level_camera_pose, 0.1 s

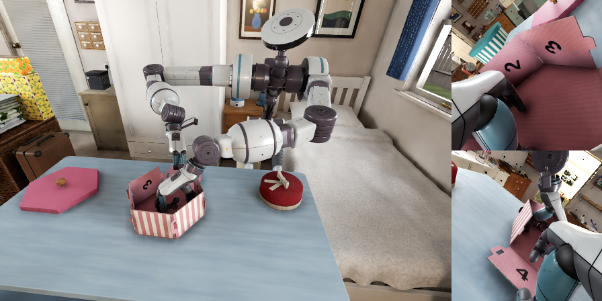R -176 569 771, 3 98 -21, 16 -21 -96, 32, tips 23 22 136, 24 93 136, 8 55 93. L -162 591 561, 4 99 -15, 92 2 39, 41, tips 13 -17 151, 21 -103 153, 8 -54 93. Camera 1461, 1 52 86, 100 -2 0
R456642443503598479516479404032t500500500i500500500m500500500 L460648390504599485592502539041t500500500i500500500m500500500

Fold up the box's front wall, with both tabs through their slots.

R455635437505595468516468407029t499503498 L460651390503599486592503539038t506499501i502503501
